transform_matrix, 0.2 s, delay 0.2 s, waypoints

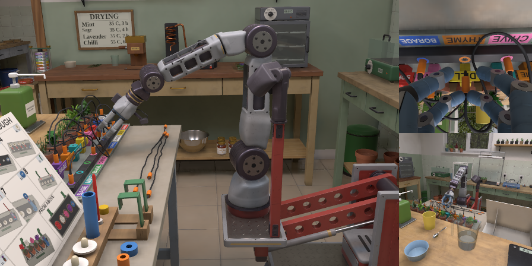R 807 60 890, 70 1 -72, -1 100 0, 29, tips 18 -22 147, 18 23 147, -18 9 144, -18 -9 144. Base. Camera 437 1382 1295, 3 -95 -30, -100 -2 -2
matrix: -0.718 -0.014 0.696 0.807 -0.011 1.000 0.009 0.060 -0.696 -0.001 -0.718 0.890; gripper: 0.029; thumb: 0.018 -0.022 0.147; index: 0.018 0.023 0.147; middle: -0.018 0.009 0.144; ring: -0.018 -0.009 0.144
base: 0.000 0.000 0.000

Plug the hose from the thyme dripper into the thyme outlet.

matrix: -0.722 -0.015 0.692 0.810 -0.011 1.000 0.011 0.059 -0.692 0.000 -0.722 0.869; middle: -0.018 -0.005 0.137; ring: -0.018 0.005 0.137
